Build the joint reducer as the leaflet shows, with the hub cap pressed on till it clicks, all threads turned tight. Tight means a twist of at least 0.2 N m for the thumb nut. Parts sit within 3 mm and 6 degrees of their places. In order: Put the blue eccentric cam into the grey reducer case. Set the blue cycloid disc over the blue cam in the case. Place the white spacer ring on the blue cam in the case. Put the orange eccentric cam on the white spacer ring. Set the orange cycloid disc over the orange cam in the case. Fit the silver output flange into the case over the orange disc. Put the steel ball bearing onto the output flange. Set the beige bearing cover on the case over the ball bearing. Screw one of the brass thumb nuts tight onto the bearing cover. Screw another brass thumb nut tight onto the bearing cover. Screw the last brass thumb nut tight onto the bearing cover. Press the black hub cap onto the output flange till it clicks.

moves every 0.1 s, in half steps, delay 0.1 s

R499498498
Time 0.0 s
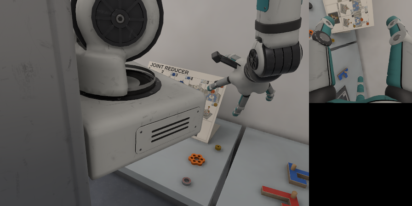C526 R569552406517553583597477494158t500410647i585472647m553573647r447573647l415472647e524424346

Ri502499499l498499499
Ri510497495l490497495
Ri519494489l481494489
Ri518494489l482494489
Ri516495489l484495489
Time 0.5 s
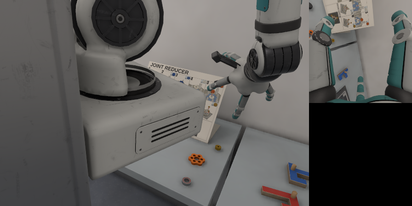C526 R569552406517553583597477494158t500410647i603466637m553573647r447573647l397466637e524424346

Ri512496491l488496491
Ri507498494l493498494
Ri504499496l496499496
hold
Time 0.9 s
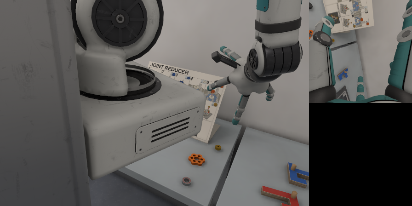C526 R569552406517553583597477494158t500410647i611464630m553573647r447573647l389464630e524424346

R487500500495490497500t500504500m498497500r502497500
R468502506488474492500t500507500m496494500r504494500
R448502507480458485500t500510500m494492500r506492500
R436504504474446478500t500510500m494492500r506492500
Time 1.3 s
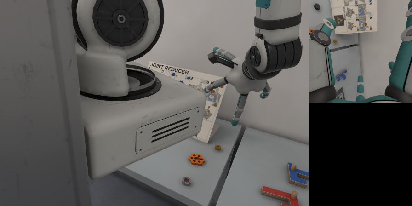C526 R563553407506559580595472514150t500417647i613464629m549567647r451567647l387464629e521422346

R438506495468438472500t500509500m494492500r506492500
R446506485467436467500t500507500m494491500r506491500
R464504478468436465500t500505500m494491500r506491500
R478500474468438462500t500505500m494491500r506491500
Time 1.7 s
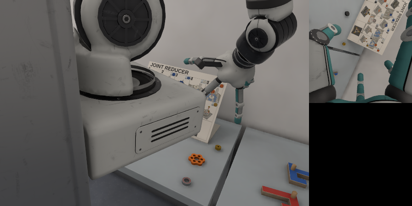C526 R551555404488578562568460562126t500427647i613464629m541556647r459556647l387464629e510419346

R494496474470440458500t500506500m493491500r507491500
R508490475471442453500t500507500m493491500r507491500
R522482479473442452500t500508500m493491500r507491500
R532474486476444450500t500508500m493491500r507491500
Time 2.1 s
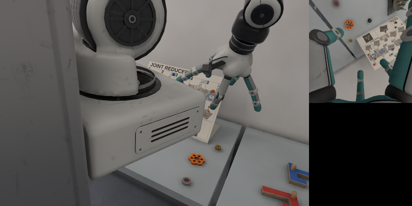C526 R552554399496592539518462591103t500435647i613464629m533546647r467546647l387464629e499416344

R539464496478444448500t500508500m497496500r503496500
R542454504481444446500t500508500m497496500r503496500
R546446514485446445500t500509500m498497500r502497500
R543440524486448446500t500505500
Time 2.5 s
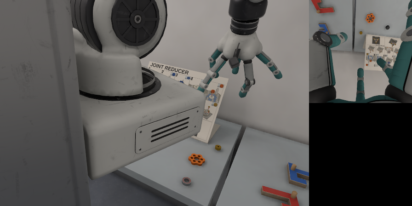C526 R562544400520594529465479591087t500445647i613464629m529540647r471540647l387464629e489416339

R536442527489454452500t500505500
R526448525493464461500t500503499m498497499r502497499
R517466517498478476500t500508498i499500502m496494498r504494498l501500502
R508486506499490490500t500502500i500500501m500500499r500500499l500500501
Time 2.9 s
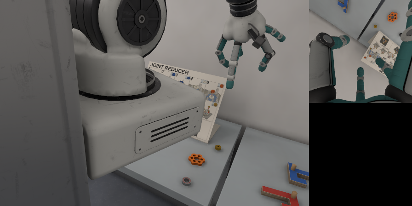C526 R568533406538587532438498578078t500451646i613464629m527537646r473537646l387463629e484416334

Rm501502500r499502500
hold
hold
hold
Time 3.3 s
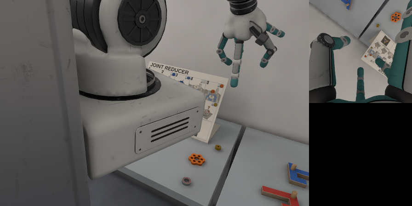C526 R569533406538586532437499578080t500452647i612464630m528539646r472539646l388464630e484416334

R499498496i501500499l499500499
R500498494
hold
R502500496i502499498l498499498
hold
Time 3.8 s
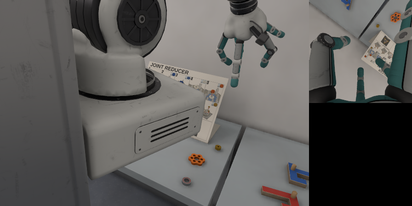C526 R569533405538586532437499578080t500452647i611464631m528539646r472539646l389464631e483416334

hold
Ri501500499l499500499
B499504503
B497511508
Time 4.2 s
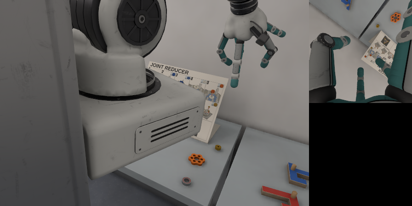C526 R569533405538586532437499578080t500452647i613463629m528539646r472539646l387463629e483416335

B494518512
B491525517
B489531522
R494498500 B488536525
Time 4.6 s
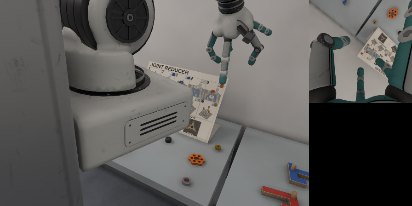C526 R558533414537587534434499575080t500452647i613464629m528539646r472539646l387464629e473416341

B486540528
B484544532
B483547534
B483550535
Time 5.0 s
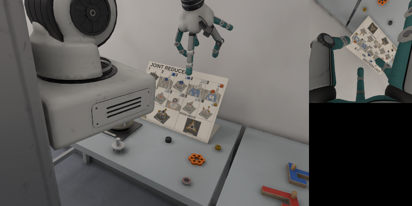C526 R529533434533587538426499568080t500452647i613464629m528539646r472539646l387464629e455416351

B482551536
B482551536
B483549535
B484547534
